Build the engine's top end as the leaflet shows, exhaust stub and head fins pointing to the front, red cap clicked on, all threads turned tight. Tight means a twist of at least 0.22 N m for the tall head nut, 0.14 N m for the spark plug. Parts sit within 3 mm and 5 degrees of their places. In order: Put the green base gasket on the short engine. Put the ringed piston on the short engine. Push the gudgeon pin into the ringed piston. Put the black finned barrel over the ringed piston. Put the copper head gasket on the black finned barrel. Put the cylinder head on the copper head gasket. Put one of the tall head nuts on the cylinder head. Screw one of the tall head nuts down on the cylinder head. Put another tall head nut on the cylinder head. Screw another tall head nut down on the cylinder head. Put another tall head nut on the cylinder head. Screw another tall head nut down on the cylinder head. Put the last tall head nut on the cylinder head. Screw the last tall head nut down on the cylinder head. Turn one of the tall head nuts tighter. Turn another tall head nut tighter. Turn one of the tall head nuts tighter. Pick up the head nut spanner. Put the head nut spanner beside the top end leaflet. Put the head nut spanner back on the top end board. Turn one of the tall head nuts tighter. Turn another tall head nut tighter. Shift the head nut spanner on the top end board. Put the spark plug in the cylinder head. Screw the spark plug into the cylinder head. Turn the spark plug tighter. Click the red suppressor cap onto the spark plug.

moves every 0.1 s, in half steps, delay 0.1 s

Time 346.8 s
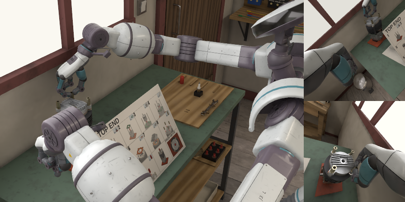C532 R427696587496600497416495445000t523543633i527571636m509556578e545675655 L437689463499600500567500426000t529445600i526439654m508445593e536678380

hold
hold
R500500500500502500500
R501500501501510499500
R501500501503518500500
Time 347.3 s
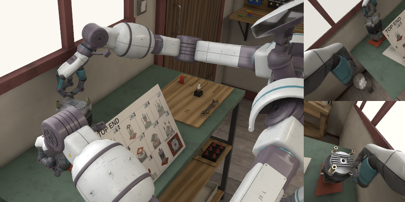C532 R427696587496600496416495446000t523543633i527571636m509556578e545675654 L437689463499600500567500426000t529445600i526439654m508445593e536678380

R501500501503522500500
R500500500500498500500
hold
hold
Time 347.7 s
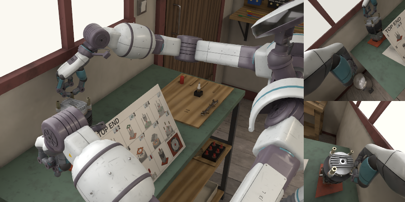C532 R427696587496600497414495449000t523543633i527571636m509556578e545675655 L437689463499600500567500426000t529445600i526439654m508445593e536678380

hold
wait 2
R501500501501508499500
R501500501501516499500
R501500501501522499500
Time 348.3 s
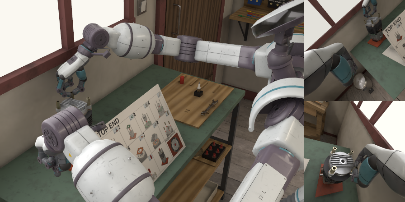C532 R427696587497600497413496450000t523543633i527571636m509556578e545675655 L437689463500600500567500426000t529445600i526439654m508445593e536678380

R500500500500500500500
hold
hold
hold
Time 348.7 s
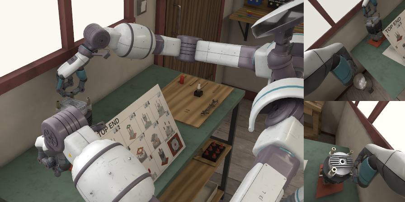C532 R427696587496600497412495453000t523543633i527571636m509556578e545675655 L437689463500600500567500426000t529445600i526439654m508445593e536678380

hold
hold
R501500501501506499500
R501500501503514500500
R501500501503520500500t508518492
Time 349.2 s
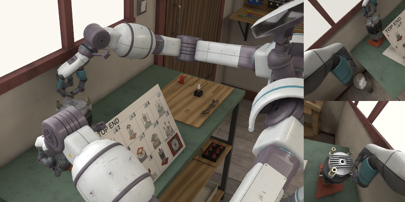C532 R427696587497600497411496454000t523543633i527571636m509556578e545675655 L437689463500600500567500426000t529445600i526439654m508445593e536678380

R503500503501524501500
R500500500500500500500
hold
hold
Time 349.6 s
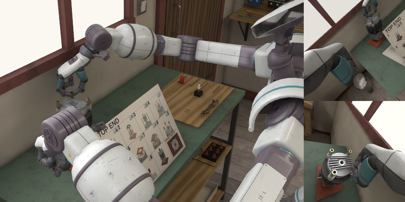C532 R427696587496600498408495460000t524543633i527571636m509556578e546675655 L437689463500600500567500426000t529445600i526439654m508445593e536678380

hold
hold
R501500501501508499500
R501500501500514500500
R501500501500512500500
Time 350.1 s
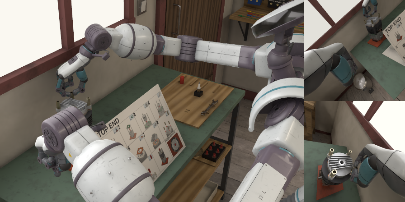C532 R427696587496600498407496462000t524543633i527571636m509556578e545675655 L437689463500600500567500426000t529445600i526439654m508445593e536678380

hold
R501500501
hold
R501500501501504499500
R501500501501510499500
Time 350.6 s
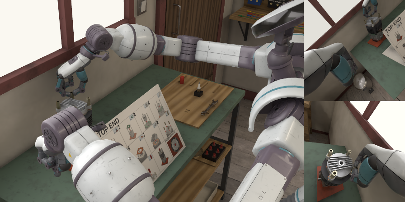C532 R427696587496600497406495466000t524543633i527571636m509556578e546675656 L437689463500600500567500426000t529445600i526439654m508445593e536678380

R501500501503514500500
R501500501503512500500
hold
hold
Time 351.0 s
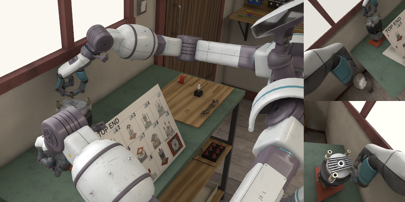C532 R427696587496600499404495472000t524543633i527571636m509556578e546675655 L437689463500600500567500426000t529445600i526439654m508445593e536678380

R503500503500510500500
R503500503500516500500
hold
R501500501501506499500
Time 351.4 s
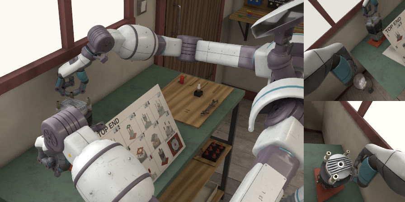C532 R427696587495600498403495478000t525543633i527571636m509556578e546675656 L437689463500600500567500426000t529445600i526439654m508445593e536678380

hold
hold
Rt504514493i503485491
Rt501505498i501495497
Rt499500500i499500500
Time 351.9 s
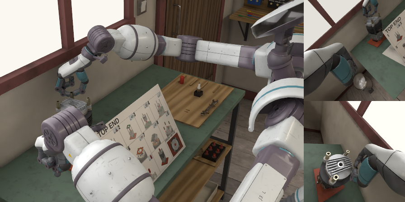C532 R427696587495600499402495479000t526543633i528571636m509556578e545675655 L437689463500600500567500426000t529445600i526439654m508445593e536678380

Rt499499500i499501500
Rt499498500i499501500
Rt500498500i500501500
Rt500496500i499503500
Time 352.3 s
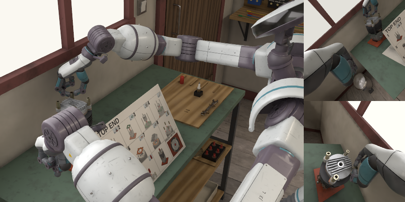C532 R427696587496600499402496480002t525542634i528573637m509556578e545675655 L437689463499600500567500426000t529445600i526439654m508445593e536678380

Rt500494500i499508499m500499504
Rt500496500m500498509
R500500500t499499500i499504499m500498509
Ri500500499m500499509
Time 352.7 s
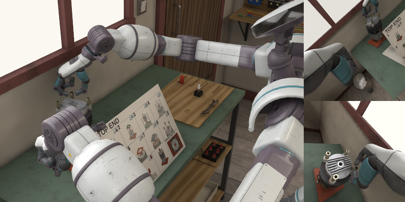C532 R427696587496600499402496480011t525537634i526580636m509555584e545675655 L437689463499600500567500426000t529445600i526439654m508445593e536678380

Rm500500506
Ri500499500
Ri500499500m500500502
hold
R500496500
R500472500
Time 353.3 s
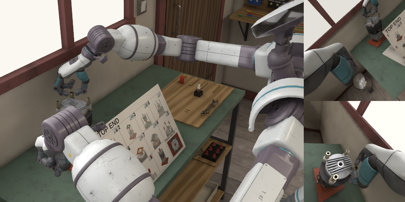C532 R427696587496600499402496480009t524537634i526579635m509554592e545675655 L437689463499600500567500426000t529445600i526439654m508445593e536678380

R503446500500498500500e493468499
R508432497500490500500e493460502
R515438492501480499500
R521466489500472500500
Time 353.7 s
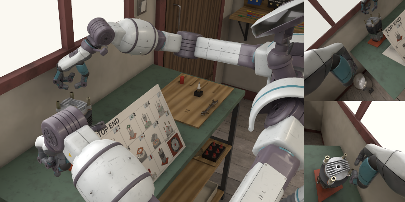C532 R428687587496600499403496477009t524537634i526579635m509554592e545670655 L437689463499600500567500426000t529445600i526439654m508445593e536678380

R523490486500466500500
R526510486499462499500
R525510484499462499500
R526512483499462499500
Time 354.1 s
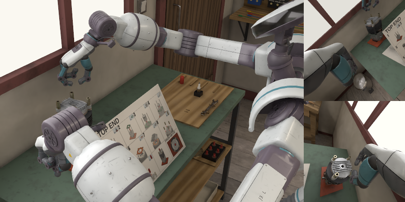C532 R433683584496600499411496455009t524537634i526579635m509554592e545670657 L437689463499600500567500426000t529445600i526439654m508445593e536678380

R527510484499462499500
R527510484500462497500
R526510486500464497500e500506497
R525510484499464499500e498506496
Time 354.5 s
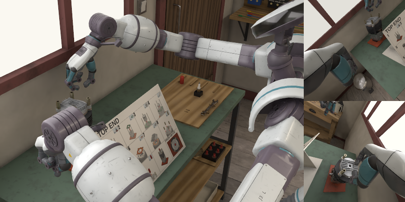C532 R438685581497600498427496432009t524537634i526579635m509554592e546673657 L437689463499600500567500426000t529445600i526439654m508445593e536678380

R523510486499466499500
R519510488499472499500
R514506491500480500500
R507502495501488499500
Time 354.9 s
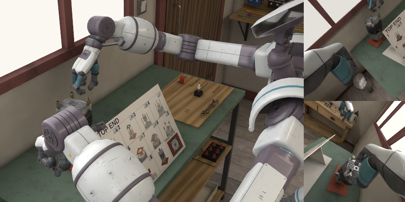C532 R443687578497600497445496417009t524537634i526579635m509554592e546675656 L437689463500600500567500426000t529445600i526439654m508445593e536678380

hold
hold
hold
R500500500
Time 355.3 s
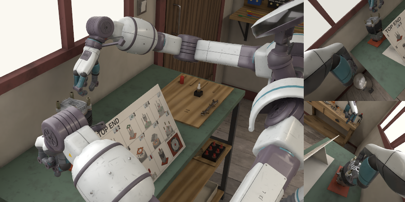C532 R444687577498600497449497414009t524537634i526579635m509554592e545675655 L437689463499600500567500426000t529445600i526439654m508445593e536678380

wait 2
R500508500500492500500
R501516499500482500500
R501522499499476499500
R499522499500478500500
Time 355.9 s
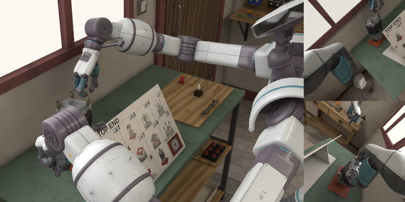C532 R444689577498600497457496410009t524537634i526579635m509554592e544676654 L437689463499600500567500426000t529445600i526439654m508445593e536678380

R497522500500486500500
R500522500500492500500
R501522501
R501520499
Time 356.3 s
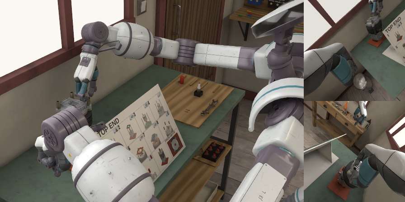C532 R444694577499600497465496406009t524537634i526579635m509554592e543679652 L437689463500600500567500426000t529445600i526439654m508445593e536678380

R500512500
R500506500
hold
hold
Rt500501500i500498500
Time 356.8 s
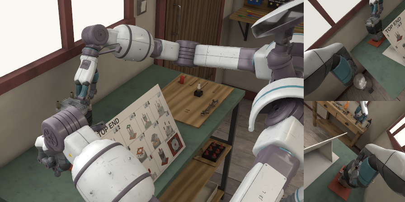C532 R444696577499600497465496406009t524537634i526579635m509554592e544680652 L437689463499600500567500426000t529445600i526439654m508445593e536678380

Rt500504500i500495500
hold
Rt500504499i501495500
Rt500503500i501495500
Rt500503500i500499500
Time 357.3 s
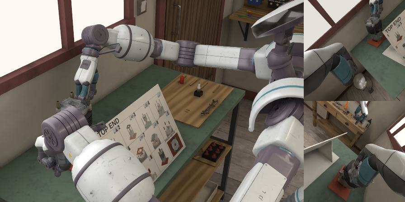C532 R444696577499600497465496406003t524541633i527574635m509554592e544680652 L437689463500600500567500426000t529445600i526439654m508445593e536678380

Rt500499500i500501500
Rt501505497i501494497m500500499
Rt502511494i503487493m500500496
Rt502517491i503482490
Rm500500496
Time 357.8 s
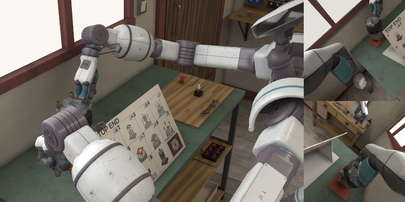C532 R444696577499600497465496406000t524543632i527572635m509554591e544680652 L437689463500600500567500426000t529445600i526439654m508445593e536678380

Rt503517492i501483491m500500496
Rm500500496
Rt505515493i497486492m500500496
Rt505517491i504483489m500500496
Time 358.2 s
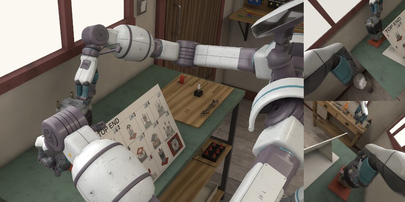C532 R444696577499600496466496406000t522544632i530571636m509554586e544680652 L437689463500600500567500426000t529445600i526439654m508445593e536678380

Rt504516492i502484490m500500496
Rt503515492m500500496
Rt504516492i498486491m500501497
Rt504517492i496489494
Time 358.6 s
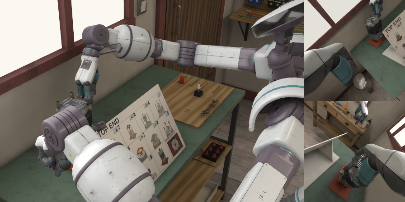C532 R445697577499600496465496406000t523546632i535564633m509554581e544680652 L437689463499600500567500426000t529445600i526439654m508445593e536678380

R496500499i497488493m500502499
hold
Rt505519490i503487492
Rt505520490i502487492
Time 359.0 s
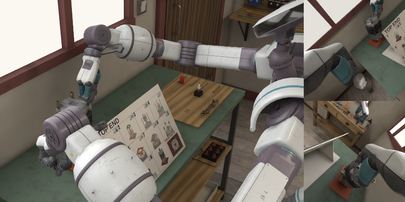C532 R446697577498600497466496406000t522547633i529562633m509556579e545681653 L438689463499600500567500426000t529445600i526439654m508445593e537678380

hold
Ri503487492
Rt506521489i503486491
Rt506520490i503487492
Rt504511494i501497496m500500502
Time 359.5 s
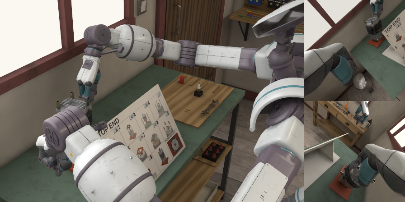C532 R446696577498600497466496406000t521547633i529561634m509556579e545681653 L438689463499600500567500426000t529445600i526439654m508445593e536678380

Rt503498498i499511500m500498508
Rt503491500i498517501m500499508
Rt502490501i497520503m500500507
Ri497519504m500500507
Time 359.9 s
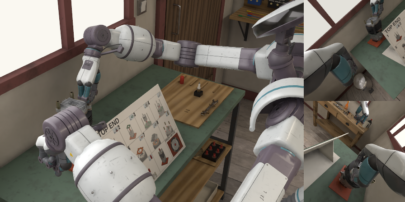C532 R446697577498600497466496406000t524542632i528569632m509555586e545681653 L438689463499600500567500426000t529445600i526439654m508445593e536678380

R492502503i498512502m500499506
Ri500501500
Rt501500500i500496500
Rt501501500
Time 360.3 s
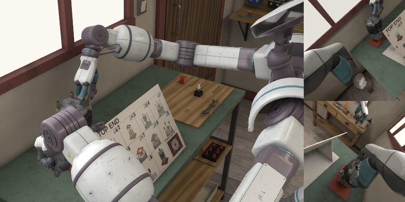C532 R444697577499600497465496406012t523536634i526583635m509554592e544680652 L437689463500600500567500426000t529445600i526439654m508445593e536678380

Ri500497500
hold
Ri500499500
hold
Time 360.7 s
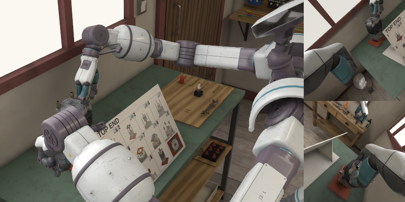C532 R444697577499600497465496406009t524537634i526579635m509554592e544680652 L437689463499600500567500426000t529445600i526439654m508445593e536678380

R497496497500496500500
R495494493500492500500
hold
hold
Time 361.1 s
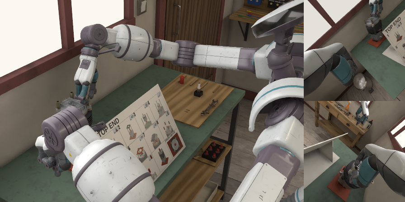C532 R444696576499600496469496405008t524538634i526579635m509554592e543680651 L437689463499600500567500426000t529445600i526439654m508445593e536678380

hold
hold
hold
R500502503
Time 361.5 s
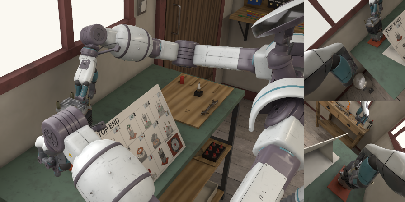C532 R444696576499600497469496405008t524538634i526579635m509554592e543680651 L437689463499600500567500426000t529445600i526439654m508445593e536678380

hold
R501502501
R501500501
hold
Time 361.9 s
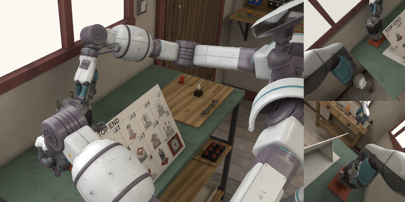C532 R444696577499600497469496405008t524538634i526579635m509554592e543680651 L437689463500600500567500426000t529445600i526439654m508445593e536678380

R500500500
Rt500501500i500498500
Rt500504500i501495500
hold
Rt500504500i501495500
Rt500503500i501495500
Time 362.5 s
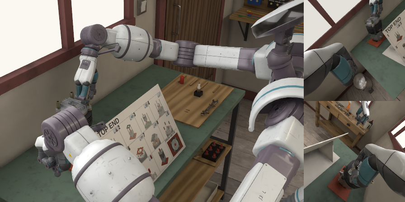C532 R444696577499600497469496405005t524540634i527576636m509554592e543680651 L437689463500600500567500426000t529445600i526439654m508445593e536678380

Rt500503500i500495500
Rt500501498i500497498
Rt501508495i501492495m500500497
Rt502515491i503486491m500499496
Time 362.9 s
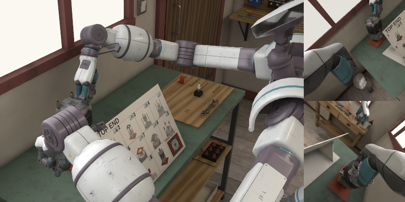C532 R444696577499600497469496405001t524542633i527572636m509554592e543680651 L437689463499600500567500426000t529445600i526439654m508445593e536678380

Rt502516491i503484490
Rt502517492i503483491m500500496
Ri502483490m500500496
Rt503517492i496485491m500500496
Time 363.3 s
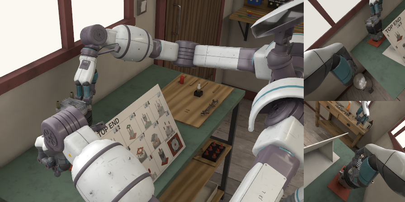C532 R444697577499600496469496405000t524544632i534569635m509554587e543680651 L437689463500600500567500426000t529445600i526439654m508445593e536678380

R500498500500500500500i498484490m500500496
hold
Ri503482489m500500496
hold
